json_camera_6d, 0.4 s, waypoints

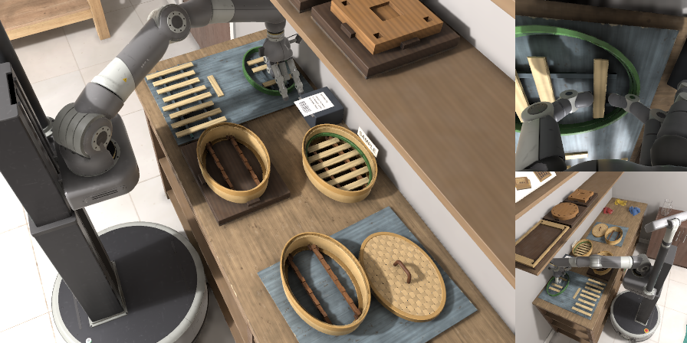R 72 -337 1881, 6 70 72, 43 63 -65, 23, tips 0 -25 158, 30 125 157, 0 22 160, -30 125 157. Base. Camera 2134, 0 -61 -79
{"arm": {"position": [0.072, -0.337, 1.881], "rotation": [0.901, -0.345, 0.264, 0.431, 0.631, -0.645], "gripper": 0.023, "thumb": [0.000, -0.025, 0.158], "index": [0.030, 0.125, 0.157], "middle": [0.000, 0.022, 0.160], "ring": [-0.030, 0.125, 0.157]}, "base": [0.000, 0.000, 0.000]}

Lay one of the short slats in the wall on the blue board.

{"arm": {"position": [0.072, -0.333, 1.888], "rotation": [0.901, -0.346, 0.263, 0.431, 0.631, -0.645], "gripper": 0.023, "thumb": [0.000, -0.024, 0.158], "index": [0.030, 0.124, 0.157], "middle": [0.000, 0.022, 0.160], "ring": [-0.030, 0.125, 0.157]}, "base": [0.000, 0.000, 0.000]}
